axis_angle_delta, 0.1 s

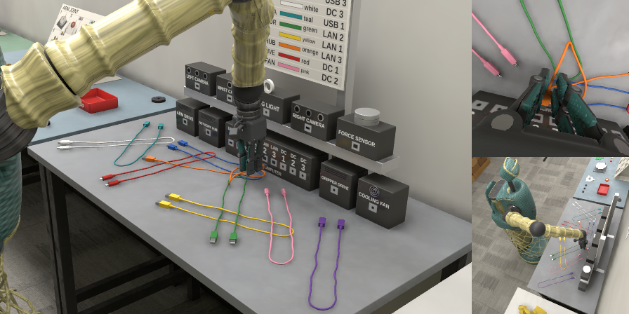R 777 -204 53, 9 0 -100, 10 100 0, 15. Camera -379 -1265 751, 66 64 -39, 70 -71 1

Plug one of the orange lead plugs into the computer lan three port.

position: 0.4 -0.1 0.0; rotation: -0.03 0.44 0.90 0.1; gripper: 0.0
